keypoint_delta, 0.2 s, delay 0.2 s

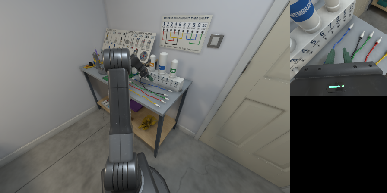R 57 419 765, 64 77 8, 12 0 -99, 26. Camera 512, 0 62 78, 100 0 0

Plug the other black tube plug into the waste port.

R561512460513500437475501440
